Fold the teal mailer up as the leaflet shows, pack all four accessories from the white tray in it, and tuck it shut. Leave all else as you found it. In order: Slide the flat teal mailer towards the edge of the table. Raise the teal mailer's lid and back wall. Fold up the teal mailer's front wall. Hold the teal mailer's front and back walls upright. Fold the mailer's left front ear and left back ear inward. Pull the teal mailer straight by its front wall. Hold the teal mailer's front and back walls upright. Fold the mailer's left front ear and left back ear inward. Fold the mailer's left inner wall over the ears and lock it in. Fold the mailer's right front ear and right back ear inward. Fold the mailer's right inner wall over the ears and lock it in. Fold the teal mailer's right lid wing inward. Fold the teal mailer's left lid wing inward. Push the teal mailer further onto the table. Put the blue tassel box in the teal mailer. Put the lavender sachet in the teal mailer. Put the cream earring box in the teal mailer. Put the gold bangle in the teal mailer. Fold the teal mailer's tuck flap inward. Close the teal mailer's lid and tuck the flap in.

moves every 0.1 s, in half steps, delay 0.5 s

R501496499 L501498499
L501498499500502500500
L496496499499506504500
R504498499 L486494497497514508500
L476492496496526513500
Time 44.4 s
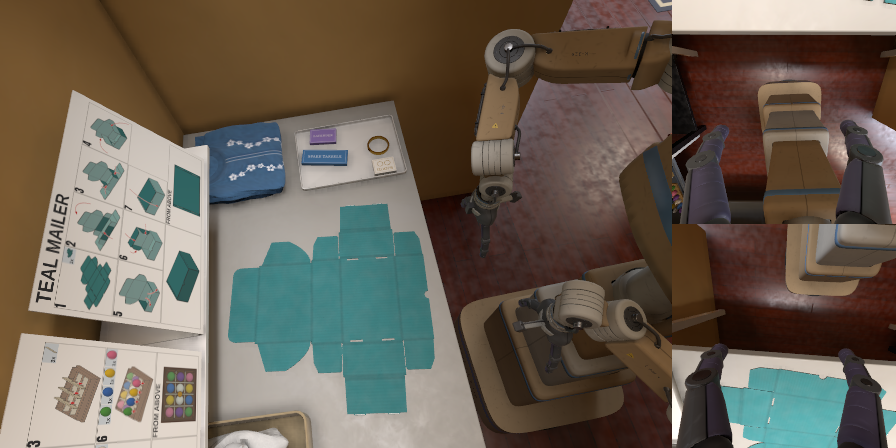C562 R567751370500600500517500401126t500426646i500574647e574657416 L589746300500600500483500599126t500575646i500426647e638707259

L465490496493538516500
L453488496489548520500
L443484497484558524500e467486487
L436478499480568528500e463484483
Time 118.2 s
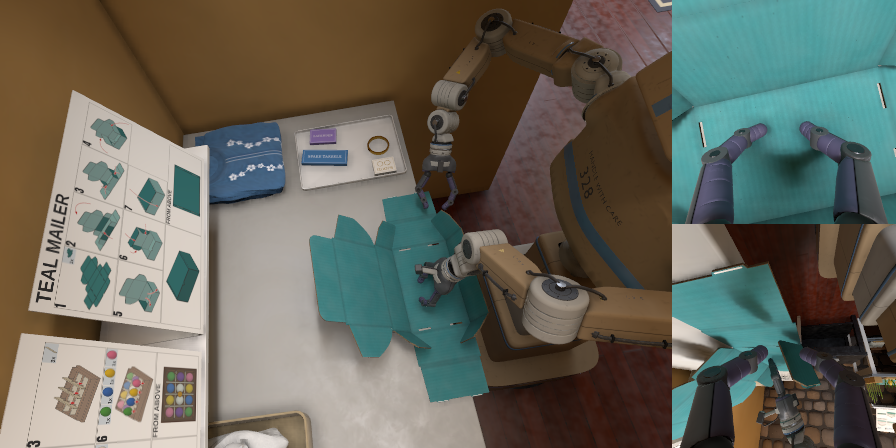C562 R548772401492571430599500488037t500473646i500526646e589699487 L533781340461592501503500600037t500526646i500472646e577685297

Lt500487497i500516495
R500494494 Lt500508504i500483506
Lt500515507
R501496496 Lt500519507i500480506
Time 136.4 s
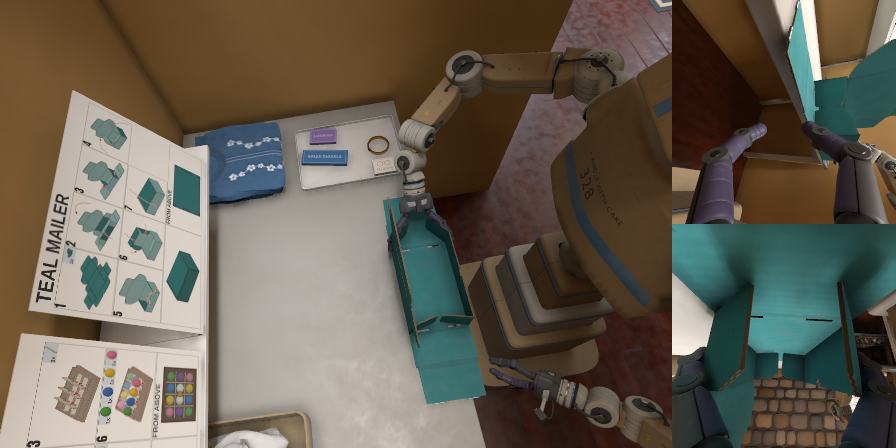C562 R535774370511564424599500515126t500413637i500584639e567705458 L575791289414531542481406530040t500529646i500472647e647724228

L455500494
L475496497
hold
hold
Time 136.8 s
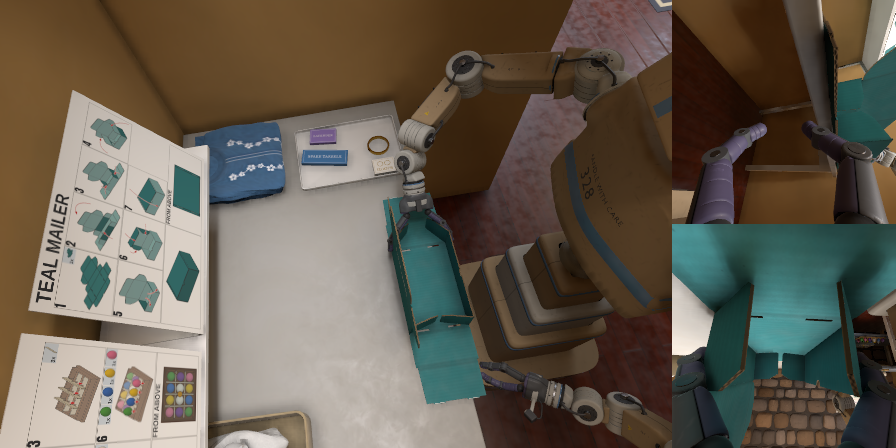C562 R535774370511564424599500515126t500413637i500584639e567705458 L570800288411526539486406532040t500529646i500472647e646735237

hold
L503490500
L503482500
L503478500
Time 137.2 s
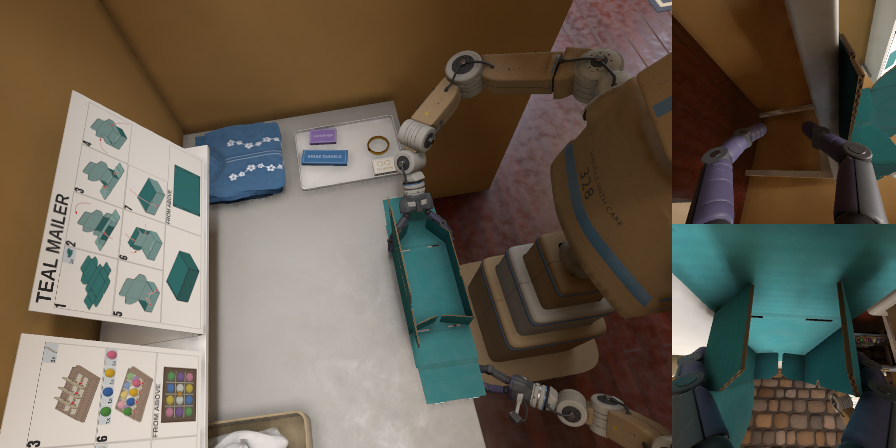C562 R535774370511564424599500515126t500413637i500584639e567705458 L562801287411526538486406532040t500529646i500472647e642736238

L501476499499502499500
L503476500
L503476500499504499500
L500476500496504499500
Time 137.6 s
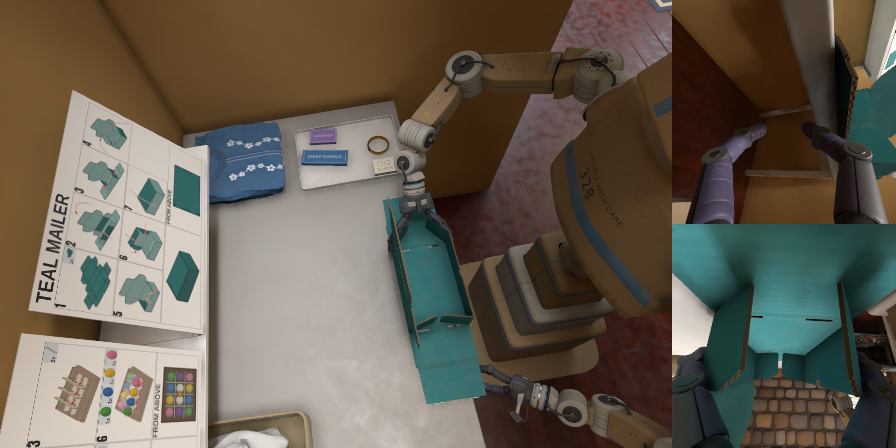C562 R535774370511564424599500515126t500413637i500584639e567705458 L563800287411526538486406532040t500529646i500472647e642735238

L499478499496504499500
L501486501
L501492501
hold
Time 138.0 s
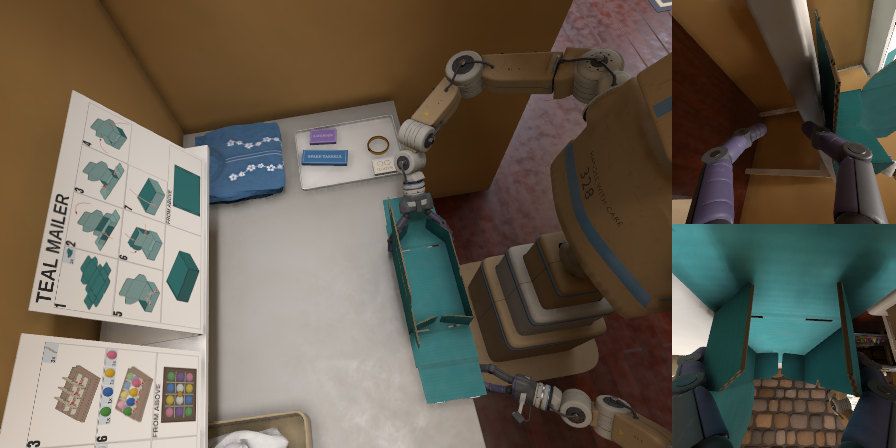C562 R535774370511564424599500515126t500413637i500583639e567705458 L563796287412527539485407533040t500529646i500472647e642732234

hold
L497472508497508492500t500499500i500502500
L494446517496518484500
L493434521494526480500
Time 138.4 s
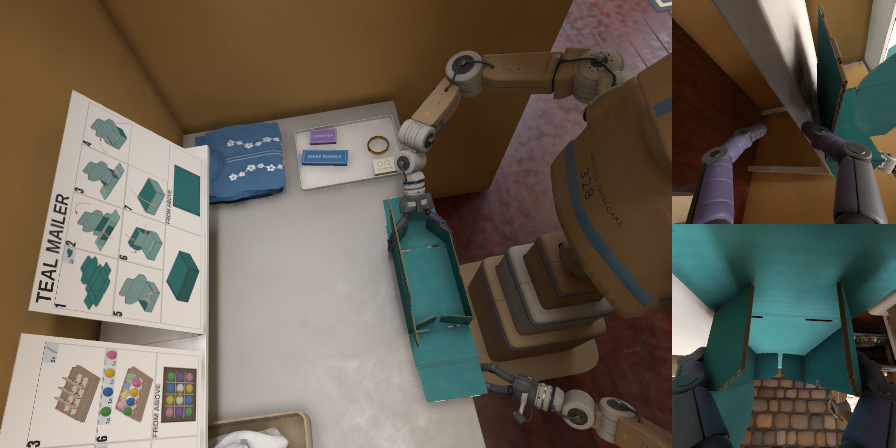C562 R535774370511564424599500514126t500413637i500583639e567705458 L563793287413529540485408535040t500528646i500472647e642728232

L494434525492528477500
L493434527487530479500t500501500
L490436527486532480500
L487440533483538483500
L486444537479544484500t500502500e446452497
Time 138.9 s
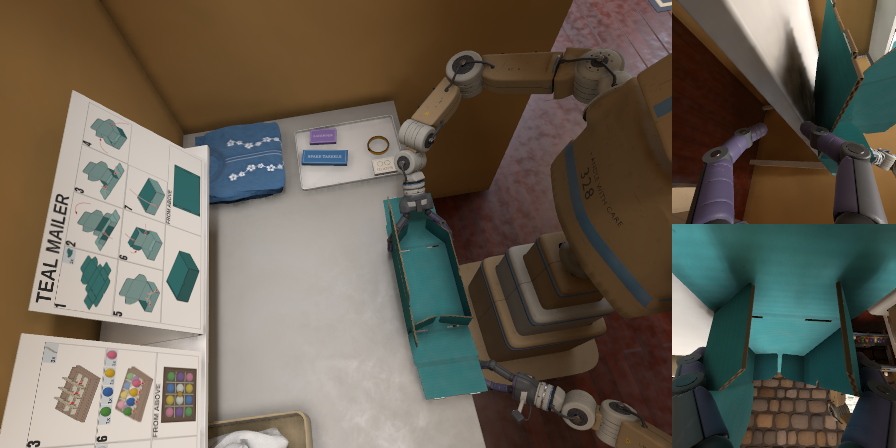C562 R535774370511564424599500514126t500413637i500583640e567705458 L562788288417534544482409537037t500527646i500473647e641722227

L483452542482546487500t500502500
L480462545486542492500t500503500
L487476533492528494500
hold
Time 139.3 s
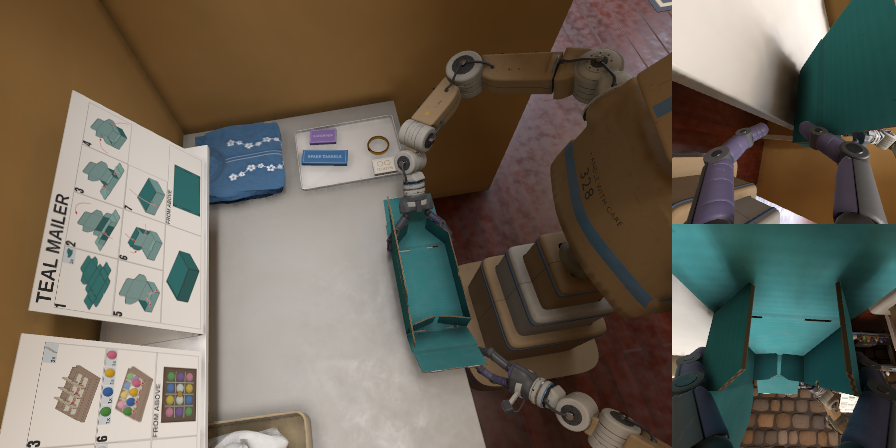C562 R535774370510564424599500513126t500412637i500583640e567705458 L561777293431547555479414547035t500526646i500474647e638707221

Lt500503501
hold
R501498501500500500500 Lt500504501
Lt500504501
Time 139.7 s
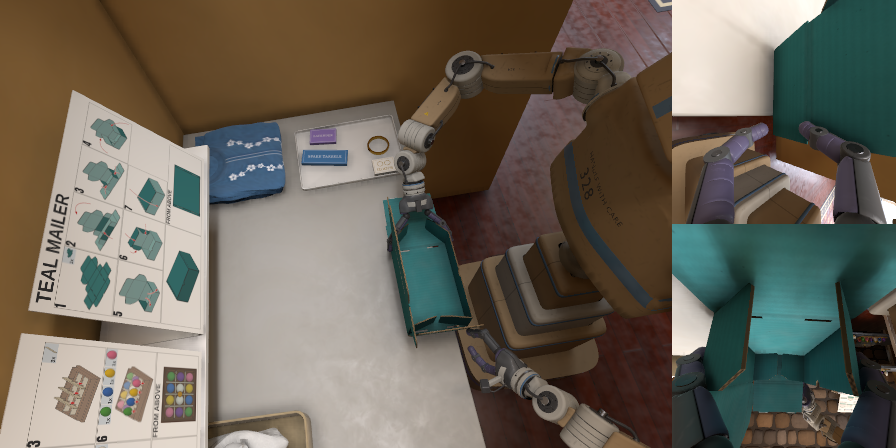C562 R535774370511564424599500514126t500413637i500583640e567705458 L558766302456561566489423563035t500526645i500474647e627700222

hold
hold
R501498501
Lt500504502
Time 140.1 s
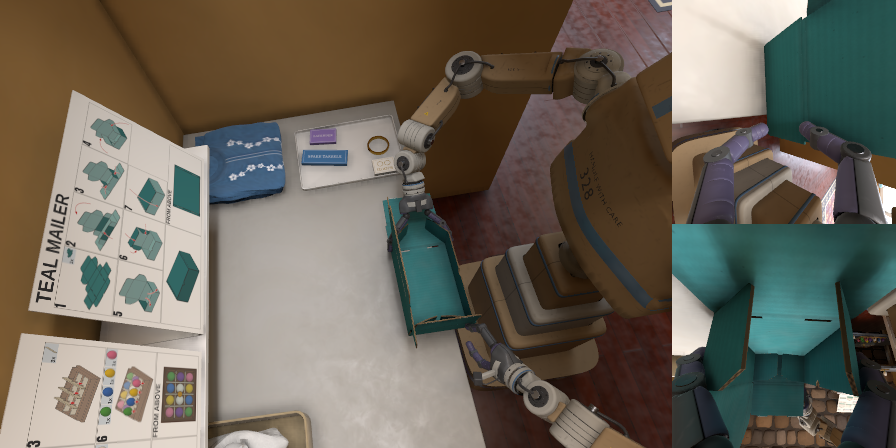C562 R535774370511564424599500514126t500413637i500583640e567705458 L557765303460562567492425565036t500526645i500474647e624700222

L501498501
hold
Rt500521509i500463510
Rt500510505i500483507 Lt500502500
Rt500499500i500501500
Rt500499499i500501499
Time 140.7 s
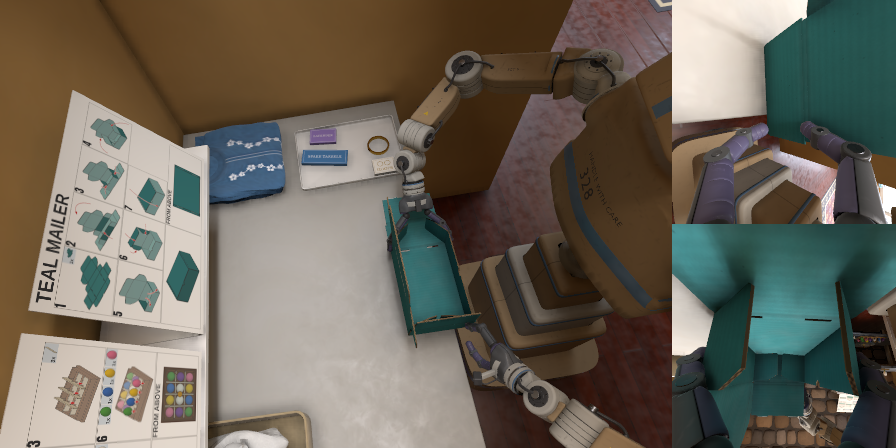C562 R535774370511564424599500514126t500413637i500583640e567705458 L557765304460562567492425565037t500528646i500474647e624700222

hold
Lt500501500
Ri500498501
Rt500497499i500503499 Lt500500499
Rt500500501i500498502
Rt500505503i500491505
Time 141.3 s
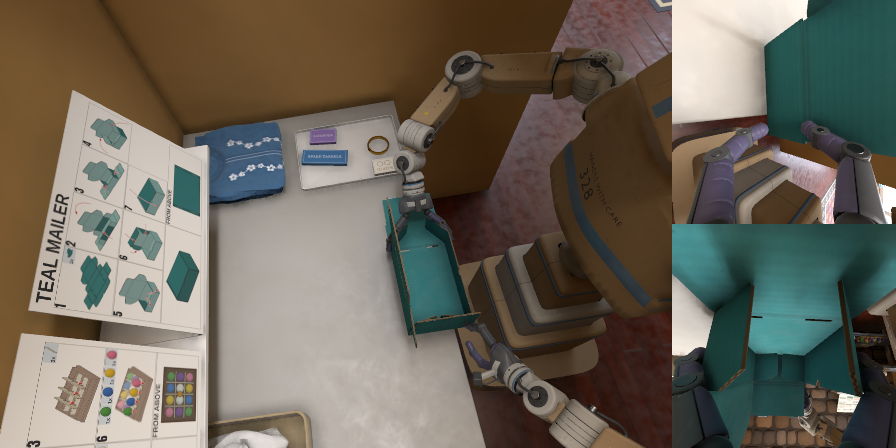C562 R535774370511564424599500514126t500410635i500586638e567705458 L557765304460562567492425565038t500529647i500474647e624700222

Rt500503502i500495503
Rt500504503i500495503
R504498501t500503502 Lt500501501
Rt500502501i500498501
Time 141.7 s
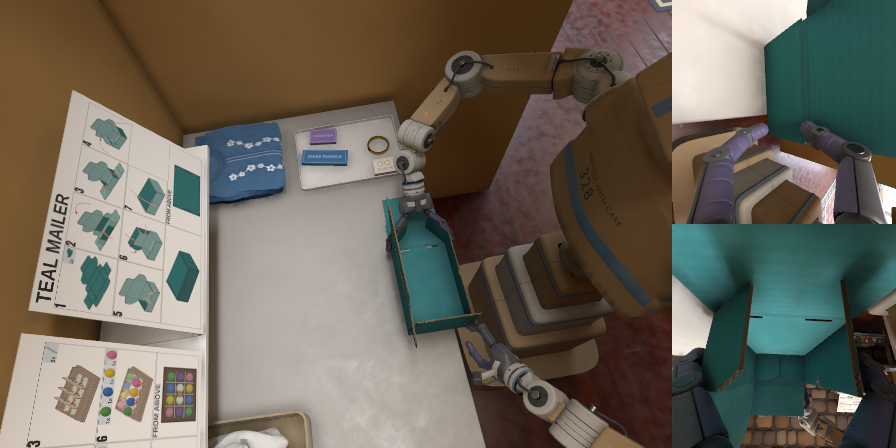C562 R535774370511564424599500514126t500409635i500587637e567705458 L557765304460562567492425565037t500527646i500474647e624700222

Rt500501500i500499500
R503498503i500501500
Rt500500501
Rt500499500i500501500
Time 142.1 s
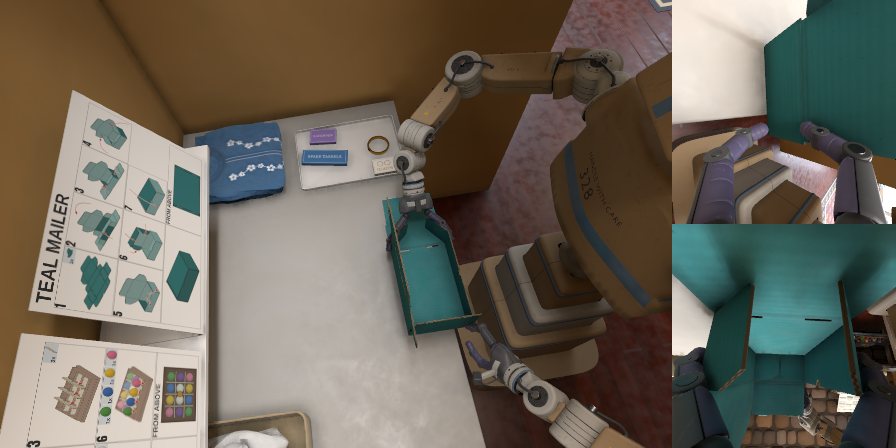C562 R535774370511564424599500514126t500410636i500586639e567705458 L557765304460563567492425565037t500527645i500474647e624700222

Lt500502501
R503498500t500501500i500499500
Rt500505503i500493504
Lt500502500
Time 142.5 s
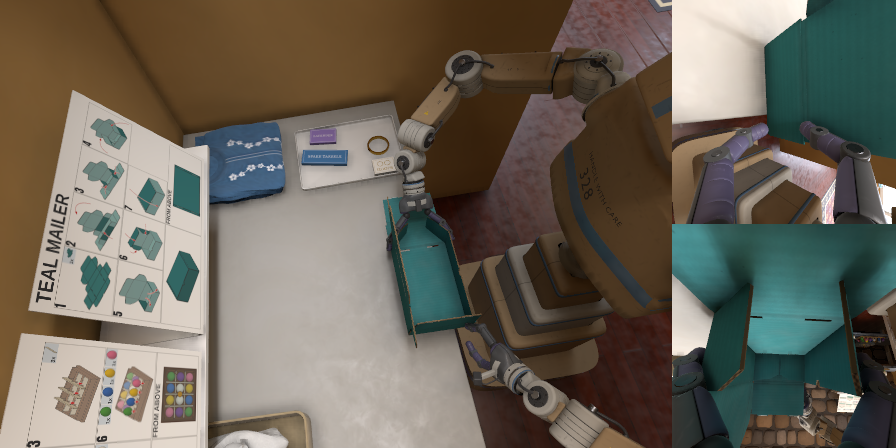C562 R535774370511564424599500514126t500410635i500586638e567705458 L557765304460562567492425565036t500527646i500474647e624700222

Ri500493503
Rt500505503i500493503
R503502500t500506504i500491504
R506506500t500507504i500491505
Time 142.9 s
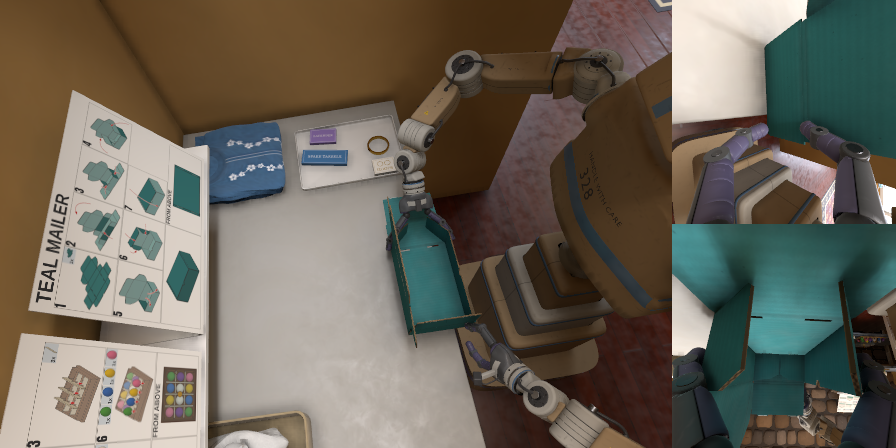C562 R535774370511564424599500514126t500409635i500587638e567705458 L557765304460562567492425565037t500527647i500474647e624700222

R506508500t500508504i500489505
Ri500488506
Rt500509505i500486506 Lt500501500
hold
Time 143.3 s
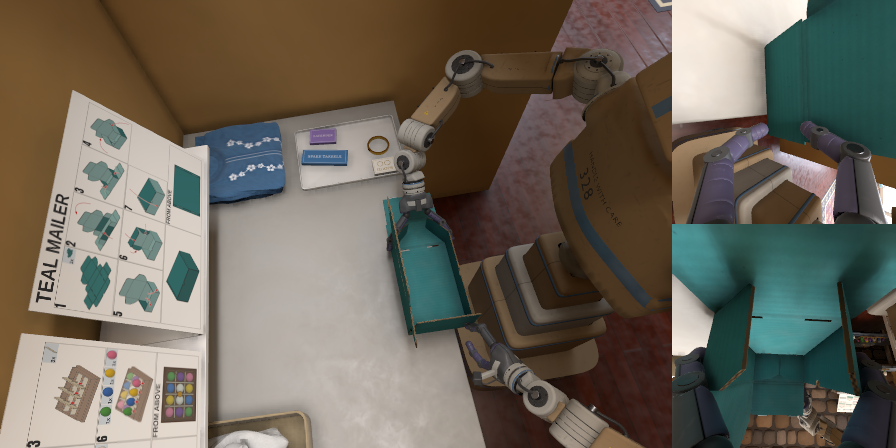C562 R535774370511564424599500514126t500411636i500585639e567705458 L557765304460563567492425565037t500527646i500474647e624700222

Rt500511506i500484507
Rt500512506i500483507 L494484517499502499500
Rt500513507i500481508 L486466540496506496500
L480468557486506494500
Rt500514507i500478508 L479484566472502494500t500506501
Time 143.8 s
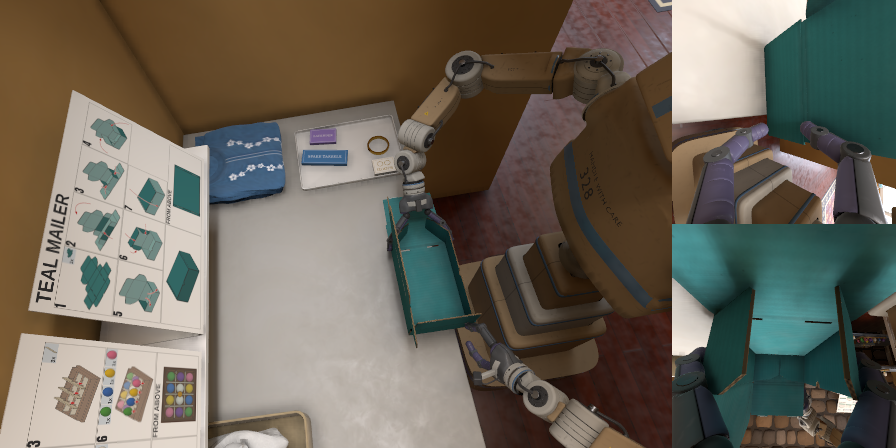C562 R535774370511564424599500514126t500411636i500584640e567705458 L557765304460563567492425565037t500527646i500474647e624700222

L484504561458500494500t500510503
Rt500515507i500477508 L490518544445498496500t500509503
L494522525439496501500
L496520516439494504500i500501500
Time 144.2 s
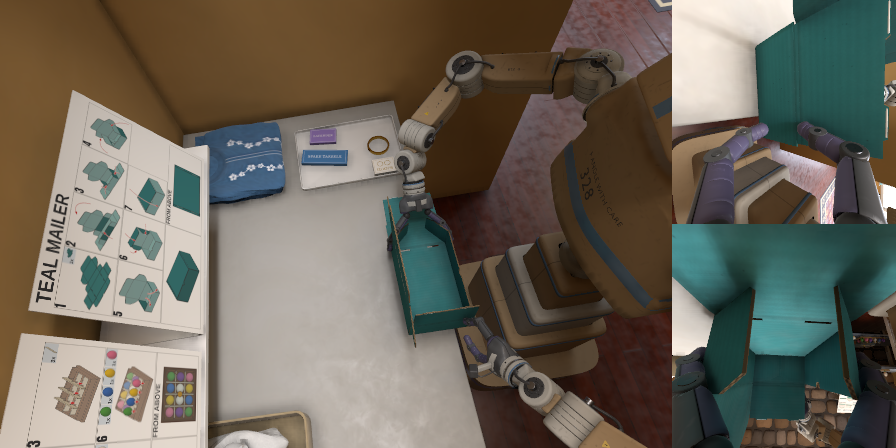C562 R535774371511564424599500514126t500412637i500584640e567705458 L555762308463565567492426567032t500522644i500474647e621699224

L494522511438494508500t500494498i500508498e401452644
L489524508435496511500t500491498i500511498e411438668
L475522500446496514500e441448650
L458522494466496517500t500496499i500510498e473480600
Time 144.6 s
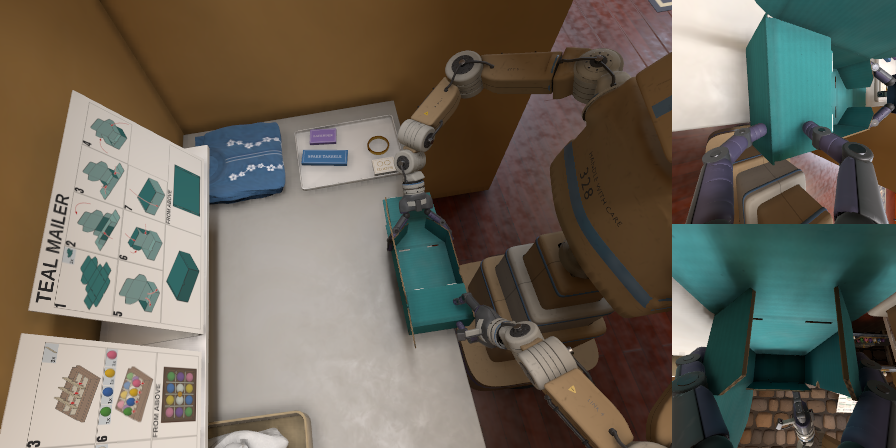C562 R535774371511564424599500515126t500412637i500584640e567705458 L552763317466581548490446584041t500530646i500472647e601695236

L446526489483498517500i500511497e489512542
L436526487493500516500t500496499i500512497e497522514
L434524487497500511500t500495499i500513497e500528497
L435526486500500508500i500510498e503532492
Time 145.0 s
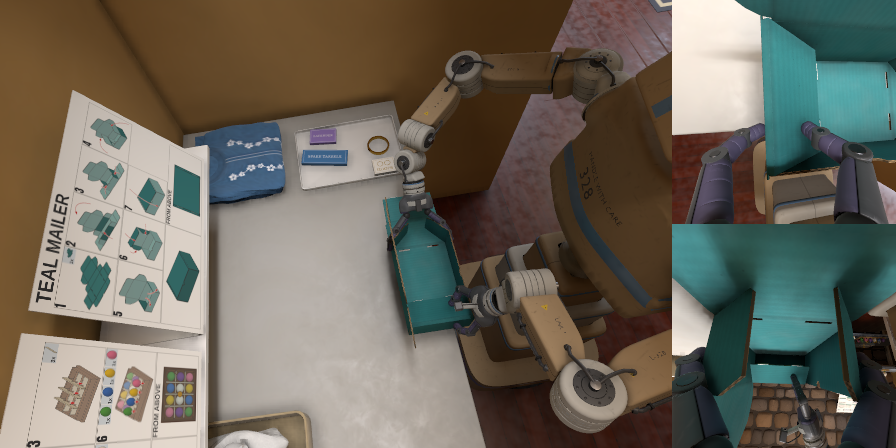C562 R535774371511564424599500514126t500412636i500584639e567705458 L550769319459591504489490599038t500527645i500472646e581685263

L456516490500500506500t500498500i500507499e501522493
L480506494t500501501i500503500
Lt500502501i500501500
Lt500502501i500500501
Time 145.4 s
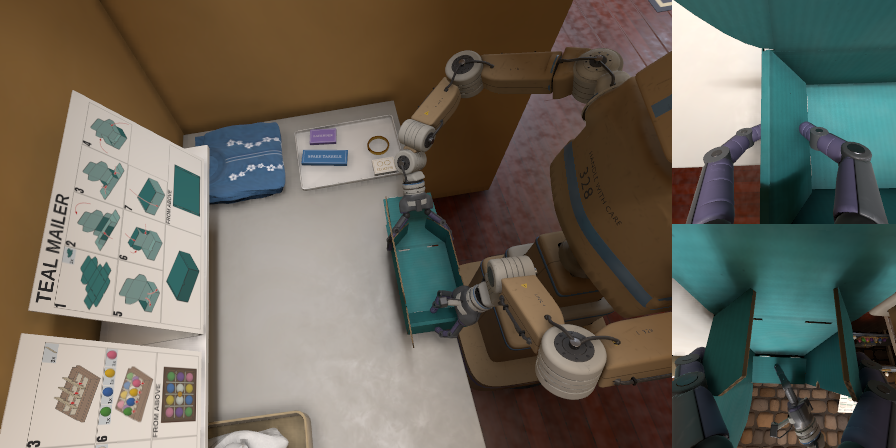C562 R535774371510564424599500514126t500412636i500584639e567705458 L538774316450586494488500599032t500525645i500476646e577684276

hold
Lt500501500i500499500
R501496499500500500500
hold
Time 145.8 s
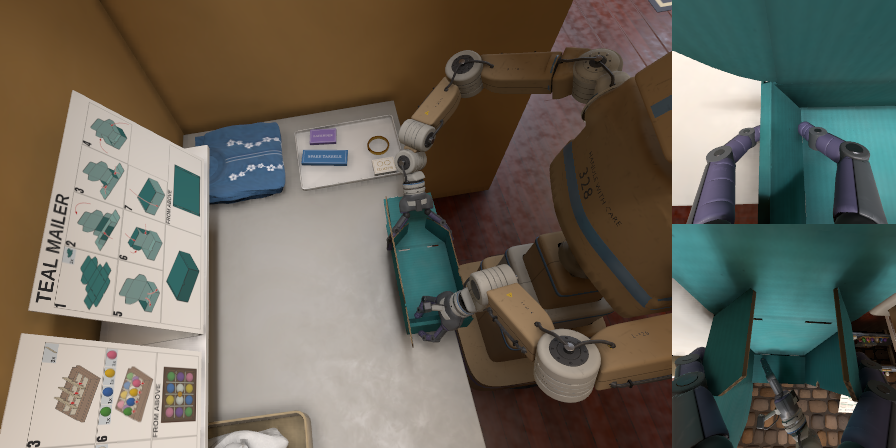C562 R535774371510564424599500513126t500412636i500584639e567705459 L530777315448585493488500599029t500524645i500478646e578689275

R503498497
hold
hold
Rt500507504i500489505 L499502496500502500500t500492498i500510497
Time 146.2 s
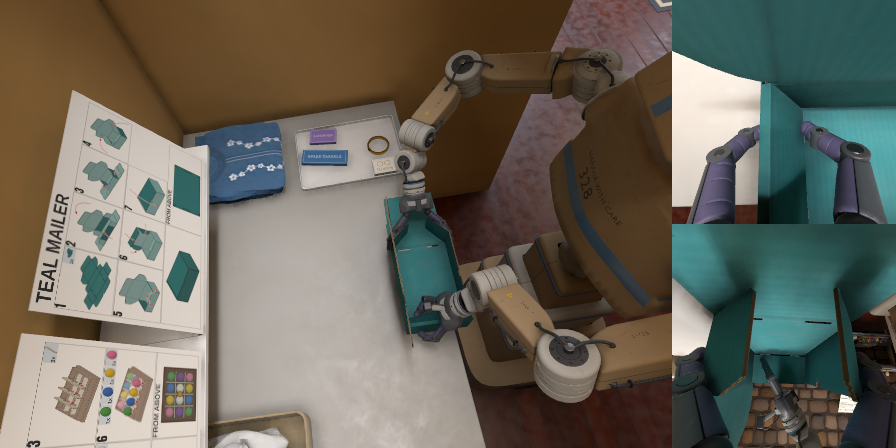C562 R535774371510564424599500513126t500412636i500584639e567705459 L529777315447585493488500599034t500527646i500477646e578689275

Rt500501500i500500501 L494508494500504500500t500482495i500524491
R503504500t500498498i500502498 L496508493500504500500t500479493i500528488
R501510501501502499500t500496497i500504497 L501504496t500482493i500527488
R500512503501504499500t500493494i500508495 L504500499t500487495i500524490
R497510503501504501500t500491493i500510494 L503498497t500488496i500522491
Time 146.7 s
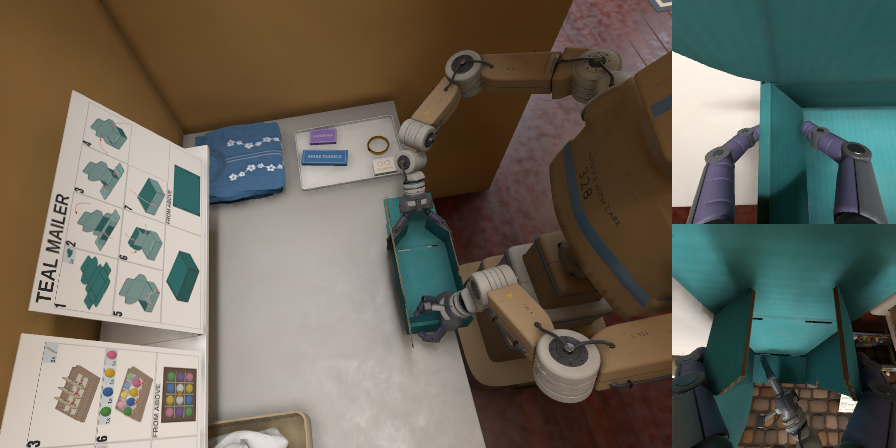C562 R535774371510564424599500513126t500412637i500584639e567706459 L529777315447585493488500599034t500527646i500476646e578689275

Rt500492493i500510494 L504498496t500487495i500522490
R503500500500502500500t500494495i500507495 L503498494t500484493i500524488
Ri500506496 Lt500482492i500525487
Rt500497498 Lt500480491i500526486
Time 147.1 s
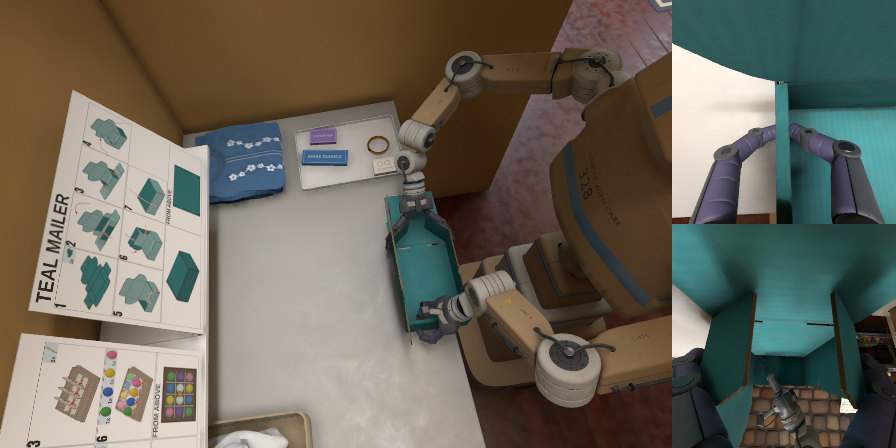C562 R535776371510564424599499512126t500408634i500590636e567706459 L528779313447585494490500599004t500511641i500491641e578689273

Rt500498499i500501499 L503500497t500479490i500527484
Rt500503503i500490507 Lt500478489i500529483
Rt500505504i500489508 Lt500478488i500530481
Ri500492505
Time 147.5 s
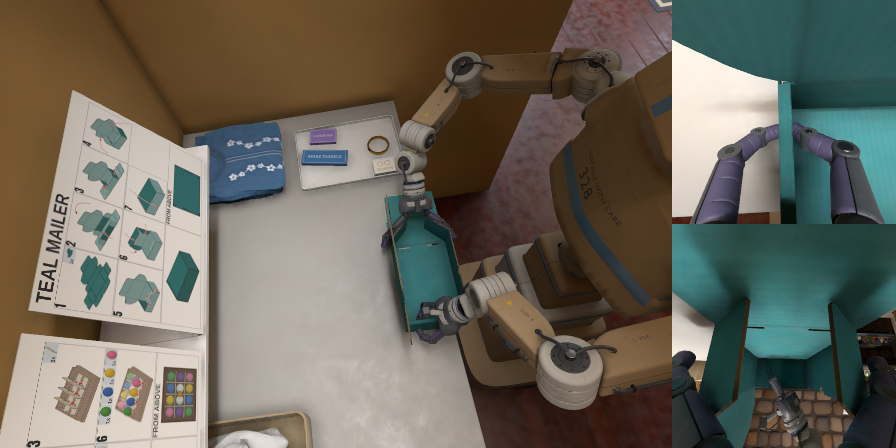C562 R534777372508564424599500510126t500400627i500598631e568707459 L528779313447585495490500599003t500512643i500493642e578689272

Rt500505503
hold
Rt500506505i500494502
R501498496i500494503
hold
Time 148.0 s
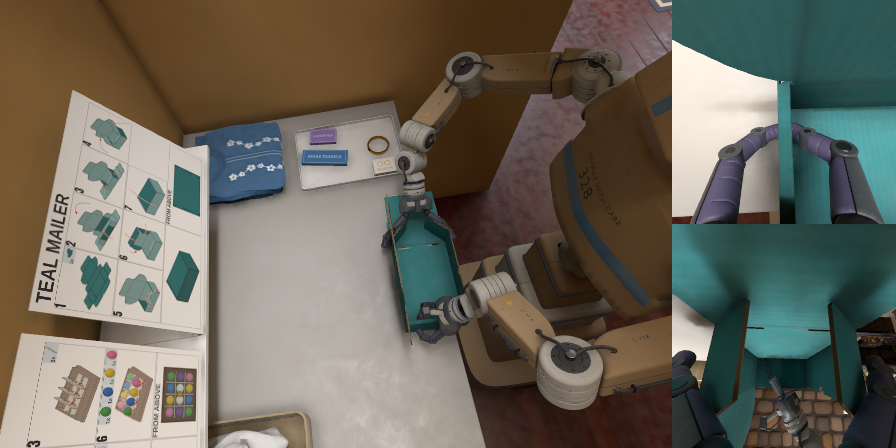C562 R534777372508564424599500510126t500402629i500595634e568707459 L529778313447585495490500599003t500512643i500492643e578689272

Rt500501501i500497502
Rt500499499i500498501
Rt500498499i500499501
R501496499t500498499 L504504499496500504500t500482492i500524487
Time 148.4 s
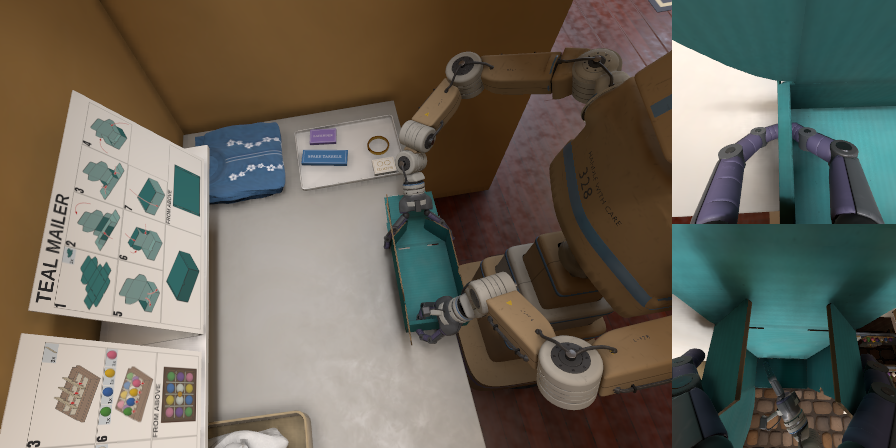C562 R534777372508564424599500510126t500407632i500591636e568707459 L529779313447585495490500599003t500512643i500492643e578689272

R503496500i500499500 L504506499487500513500t500487495i500518492
Ri500499500 L506510500486500520500t500490497i500513495
R503498500 L506514500489502523500t500493497i500510496
Ri500501500 L504518499493502521500t500494498i500508497
R501498499 L506518497496502521500t500496498
L506520497497500517500t500497499i500507498
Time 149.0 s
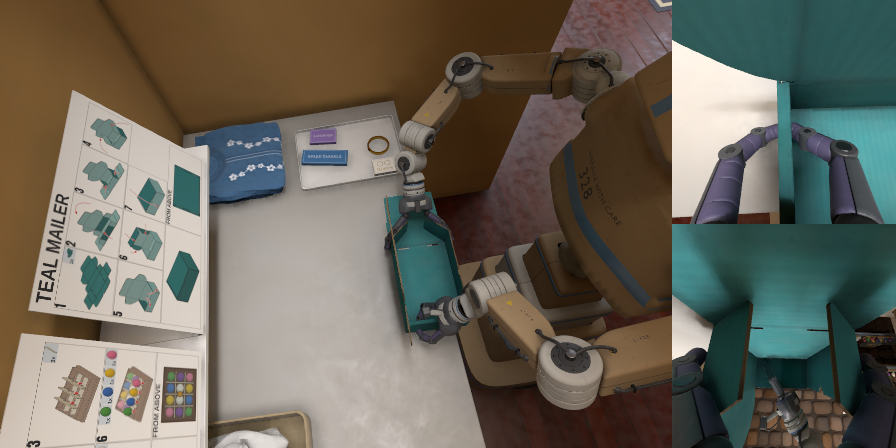C562 R534777372508564424599500510126t500408634i500590636e568707459 L528779313446584494490501599003t500511643i500492643e578689273

L507520499497500514500i500506498
Lt500497499
Li500505498
L506518497t500498499
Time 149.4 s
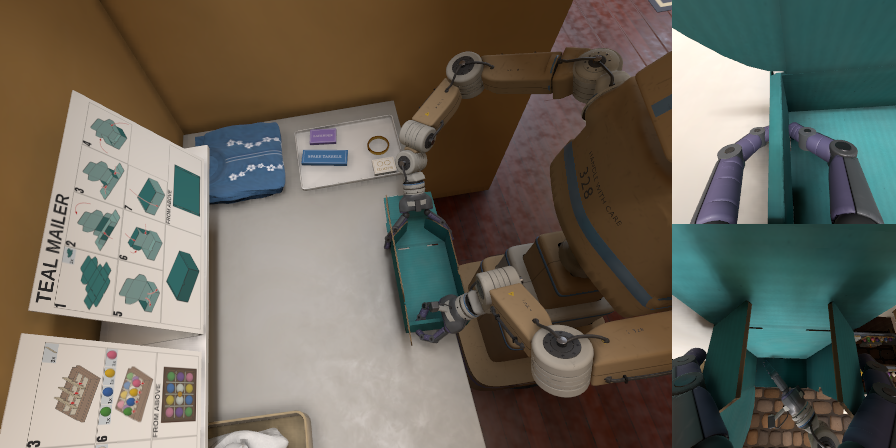C562 R534777372508564424599500510126t500407634i500589636e568707459 L528779313435575488490507599004t500512644i500491644e578692277

Rt500502501i500495503
Rt500503502i500493504 Lt500497499
Rt500504502i500492504
Rt500503502
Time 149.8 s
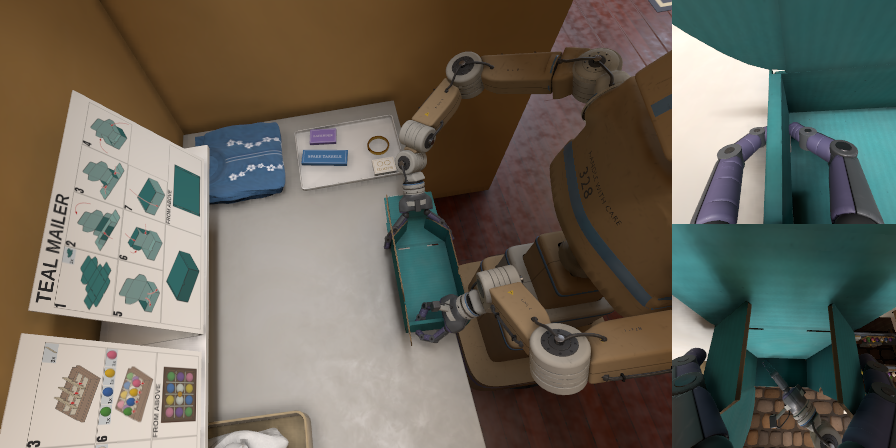C562 R534777372508564424599500510126t500407634i500590636e568707459 L528779313433574487489508599006t500512644i500490644e578694278

Ri500494503
Ri500493504
Rt500503501i500492504
Rt500504502i500491505
Ri500489505
Rt500502502i500495503 L507516499t500499500i500503500
Rt500499500i500501500 L507512499t500501500i500501500
